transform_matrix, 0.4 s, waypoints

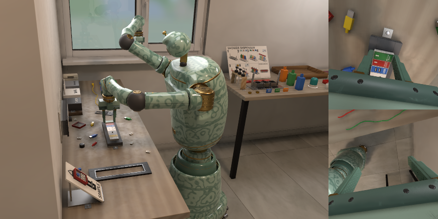R 254 -570 295, 0 0 -100, 0 -100 0, 110. L 521 -66 48, 1 0 -100, -100 1 -1, 44. Base. Camera 714 1463 789, -29 -87 -40, -95 29 5
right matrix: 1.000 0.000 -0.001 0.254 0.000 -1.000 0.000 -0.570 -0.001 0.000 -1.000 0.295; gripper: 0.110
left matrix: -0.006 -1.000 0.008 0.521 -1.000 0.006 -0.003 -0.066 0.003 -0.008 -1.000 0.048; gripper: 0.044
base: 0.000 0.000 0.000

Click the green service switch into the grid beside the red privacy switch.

right matrix: 1.000 0.000 -0.001 0.254 0.000 -1.000 0.000 -0.570 -0.001 0.000 -1.000 0.296
left matrix: -0.006 -1.000 0.007 0.521 -1.000 0.006 -0.003 -0.065 0.003 -0.008 -1.000 0.042; gripper: 0.036
